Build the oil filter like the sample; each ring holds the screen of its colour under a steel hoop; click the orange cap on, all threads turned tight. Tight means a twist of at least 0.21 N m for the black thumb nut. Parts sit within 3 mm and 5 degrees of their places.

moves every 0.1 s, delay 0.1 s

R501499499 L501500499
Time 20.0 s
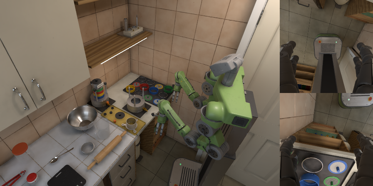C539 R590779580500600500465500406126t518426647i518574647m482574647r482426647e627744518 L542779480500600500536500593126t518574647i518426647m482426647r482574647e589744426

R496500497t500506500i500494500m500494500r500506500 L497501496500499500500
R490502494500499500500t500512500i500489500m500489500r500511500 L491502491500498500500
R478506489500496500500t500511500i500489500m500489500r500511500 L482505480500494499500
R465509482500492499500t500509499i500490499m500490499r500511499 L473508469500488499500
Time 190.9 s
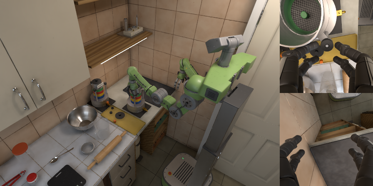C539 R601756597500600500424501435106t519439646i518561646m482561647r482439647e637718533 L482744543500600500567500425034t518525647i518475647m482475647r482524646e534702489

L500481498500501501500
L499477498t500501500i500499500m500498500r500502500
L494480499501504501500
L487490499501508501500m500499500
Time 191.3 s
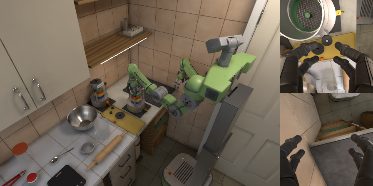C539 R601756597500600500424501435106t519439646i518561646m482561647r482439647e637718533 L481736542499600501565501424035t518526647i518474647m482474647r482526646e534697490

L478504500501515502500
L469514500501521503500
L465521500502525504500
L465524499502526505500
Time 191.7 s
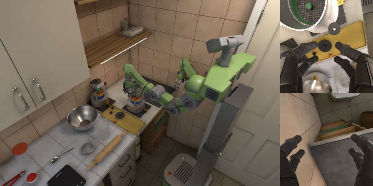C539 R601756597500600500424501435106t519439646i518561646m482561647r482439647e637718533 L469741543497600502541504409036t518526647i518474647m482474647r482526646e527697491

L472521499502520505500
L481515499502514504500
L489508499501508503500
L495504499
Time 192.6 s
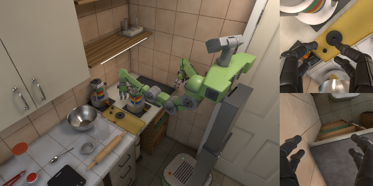C539 R601756597500600500424501435106t519439646i518561646m482561647r482439647e637718533 L459749543492600505519507402036t518526647i518474647m482474647r482526646e523699491

hold
L501499498
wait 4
L502499499 B501501500
L504499499 B502501500
L505499498 B503502500
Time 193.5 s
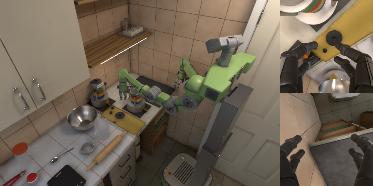C539 R600756597500600500424500435106t519439646i518561646m482561647r482439647e637718533 L459748543492600505519507402036t518526647i518474647m482474647r482526646e523699491

L506500498 B504503500
L508500498 B506504500
L509500497 B507505500
L510500497 B508506500
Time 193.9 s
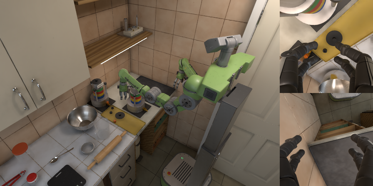C539 R598756598500600500424500435106t519439646i518561646m482561647r482439647e634718534 L459749543492600505519507402036t518526647i518474647m482474647r482526646e522701490

L510499498 B508507500
L511499497 B509507500
L513500496 B510507500
L515499497 B511508500
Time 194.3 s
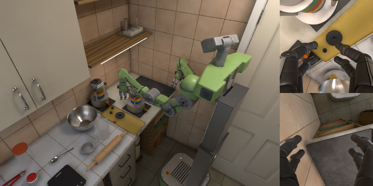C539 R593756598500600500424501435106t519439646i518561646m482561647r482439647e629718535 L459749543492600505519507402036t518526647i518474647m482474647r482526646e521704490

L516499498 B512508500
L516500497 B512509500
L515500496 B513509500
L516500496 B513510500
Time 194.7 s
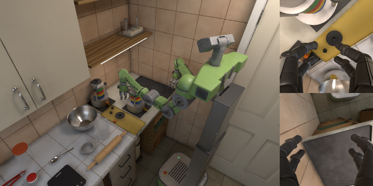C539 R587756599500600500424500435106t519439646i518561646m482561647r482439647e623718536 L459748543492599505519507402036t518526647i518474647m482474647r482526646e519707489

L517499496 B514510500
L518499497 B514510500
L518499496 B514510500
L518500497 B514510500
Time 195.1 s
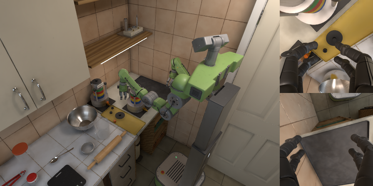C539 R579756600500600500424501435106t519439646i518561646m482561647r482439647e616718537 L459748543492599506519507402036t518526647i518474647m482474647r482526646e517709488

L518500497 B514510500
L518500497 B514510499
L518499496 B514510500
L518499496 B514510500
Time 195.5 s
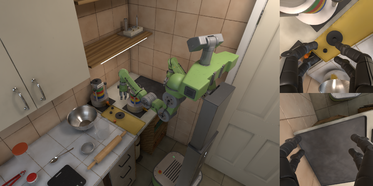C539 R572756602500600500424501435106t519439646i518561646m482561647r482439647e609718538 L459748543492599505519507402036t518526647i518474647m482474647r482526646e515711487

L516500496 B513510500
L516500497 B512510500
L515500497 B512509500
L515499496 B512508500
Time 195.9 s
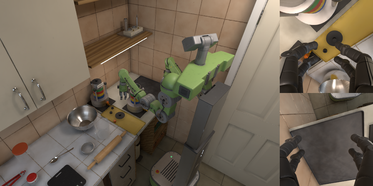C539 R566756603500600500424501435106t519439646i518561646m482561647r482439647e602718539 L459749543492600505519507402036t518526647i518474647m482474647r482526646e512713485

L514499497 B511508500
L513499498 B510507500
L512499498 B509507500
L511499497 B509506500
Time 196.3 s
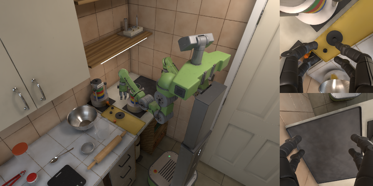C539 R560756604500600500424501435106t519439646i518561646m482561647r482439647e597718540 L459748543492600505519507402036t518526647i518474647m482474647r482526646e510714484

L510499497 B507506500
L509500497 B506505500
L508500498 B505504500
L506499498 B505503500
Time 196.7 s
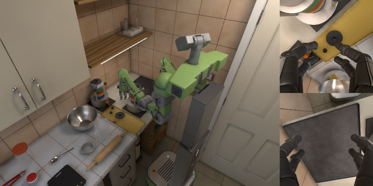C539 R557756604500600500424501435106t519439646i518561646m482561647r482439647e594718540 L459749543492600505519507402036t518526647i518474647m482474647r482526646e509715484

L504499499 B504502500
L503499499
L502500499
hold
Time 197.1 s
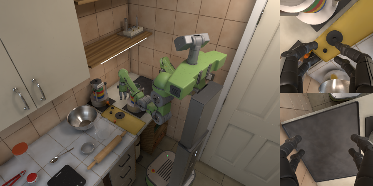C539 R556756604501600500424501435106t519439646i518561646m482561647r482439647e592718541 L459749544492600505519507402036t518526647i518474647m482474647r482526646e509715484

hold
hold
hold
hold
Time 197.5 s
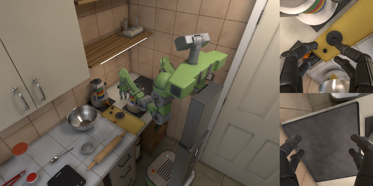C539 R556756604500600500424500435106t519439646i518561646m482561647r482439647e592718541 L459748543492600505519507402036t518526647i518474647m482474647r482526646e509715484

L495505499500502500500
L489511499500506501500
L480520499501513503500
L472528499501519505500
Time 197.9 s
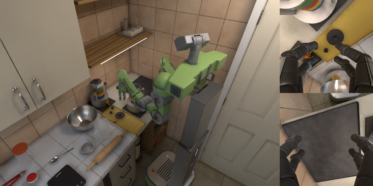C539 R556756604500600500424500435106t519439646i518561646m482561647r482439647e592718541 L456752544491599506513507401036t518526647i518474647m482474647r482526646e508716484

L466534499500523506500
L464537499500526506500
L463538500500527507500
L464539500500526508500
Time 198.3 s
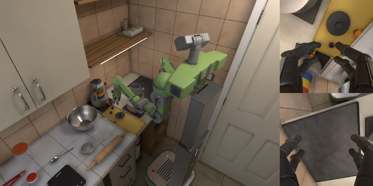C539 R556756604500600500424501435106t519439646i518561646m482561647r482439647e592718541 L440769544486599510473506404036t518526647i518474647m482474647r482526646e502723484

L466538499499524508500
L470537499499522507500
L477530499500516505500
L485524499500509503500
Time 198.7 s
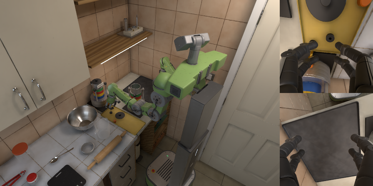C539 R556756604500600500424501435106t519439646i518561646m482561647r482439647e592718541 L428783544482598513447501415036t518526647i518474647m482474647r482526646e497726485

L492515499500504502500
L498508499
L500502499
hold
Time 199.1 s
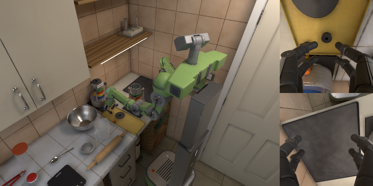C539 R556756604500600500424501435106t519439646i518561646m482561647r482439647e592718541 L424789544481597513443500418036t518526647i518474647m482474647r482526646e495727485

hold
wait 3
L500499500
hold
hold
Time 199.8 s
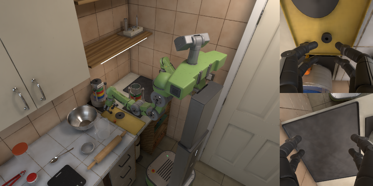C539 R556756604500600500424501435106t519439646i518561646m482561647r482439647e592718541 L424788544480597514443500418036t518526647i518474647m482474647r482526646e495727485

hold
L501506499
L500512499
L500517499
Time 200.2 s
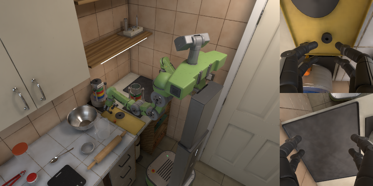C539 R556756604500600500424501435106t519439646i518561646m482561647r482439647e592718541 L424791544481597514443500418036t518526647i518474647m482474647r482526646e495728485

L500516499501500501500t500496500i500503500m500503500r500498500
L501513499t500494500i500505500m500505500r500492500
L501507499t500494500i500505500m500505500r500490500
Lt500494500i500505500m500505500r500495500
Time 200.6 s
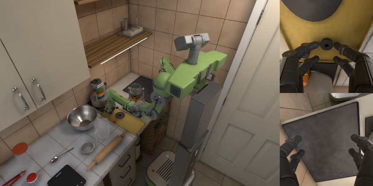C539 R556756604500600500424501435106t519439646i518561646m482561647r482439647e592718541 L424797544480597514443500418029t518522647i518477647m482477647r482522646e495729485

Li500505500m500505500r500496500
Lt500498499i500502499m500502499
Lt500489495i500516494m500514494r500485494
Lt500481491i500527488m500525488r500474488
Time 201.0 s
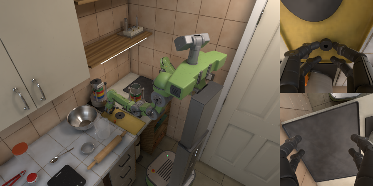C539 R556756604500600500424501435106t519439646i518561646m482561647r482439647e592718541 L424797544480597514443500418023t518519647i518479647m482482646r482517646e495730485

L500494499t500480491i500528487m500524489r500476488
L501487500t500481492i500528488m500515494r500485493
L507477504t500483493i500526489m500511495r500489495
L513469508t500484494i500524490m500509496r500491496
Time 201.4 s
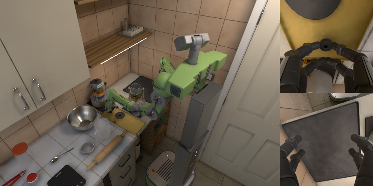C539 R556756604500600500424501435106t519439646i518561646m482561647r482439647e592718541 L425792545480597514443500418020t518517646i518481646m482494642r482505642e496729485

L520462514t500486495i500521492m500507497r500492497
L525458519t500487495i500519493m500506498r500494497
L527457521499501500500t500488496i500517494m500504499r500496498
L527457522t500490496i500515495m500502499r500498499
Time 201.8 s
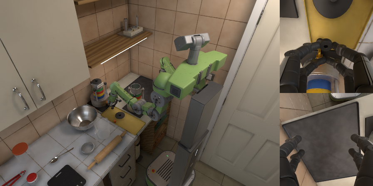C539 R556756604500600500424501435106t519439646i518561646m482561647r482439647e592718541 L434775552479597514442500418021t518517646i518480646m482493643r482505642e500725488

L527457522500501499500t500491497i500513496m500501500r500499500
L527457522t500492497i500512496m500499500r500501500
L528458522i500511497m500498501r500501501
L529458523t500493498i500510497m500498501r500502501
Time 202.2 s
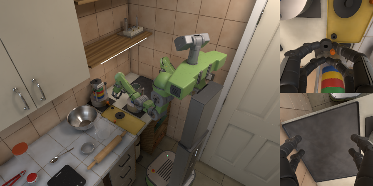C539 R556756604500600500424501435106t519439646i518561646m482561647r482439647e592718541 L445758562480597515442500419021t518517647i518480646m482492643r482507643e503719493

L530460523500501500500m500498501
L531462523t500494498i500510497
L532465523i500509497m500498500r500502500
L532469523500501499500t500495498i500508498m500497501r500502501
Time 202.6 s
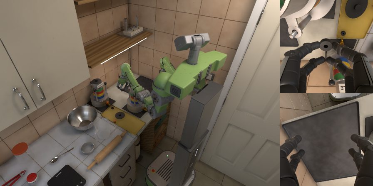C539 R556756604500600500424501435106t519439646i518561646m482561647r482439647e592718541 L458742572480597515441500419022t518518647i518480647m482490644r482508644e506710500

L528477519i500507498r500503501
L522484513t500494498i500509497m500499500r500501500
L514491507500500500500t500493498i500510497m500502499r500498499
L507496503t500492497i500512496m500504498r500496498
